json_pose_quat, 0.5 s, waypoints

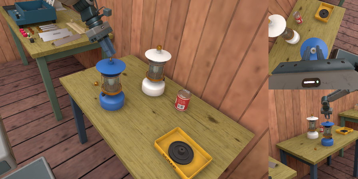R 637 -1 297, 23 -49 -84, -90 -43 1, 21. Base. Camera 257 -586 661, 52 58 -63, 77 -64 5
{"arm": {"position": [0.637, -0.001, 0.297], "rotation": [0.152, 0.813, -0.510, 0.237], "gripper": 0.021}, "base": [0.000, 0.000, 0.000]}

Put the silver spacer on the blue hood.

{"arm": {"position": [0.637, -0.001, 0.285], "gripper": 0.016}}
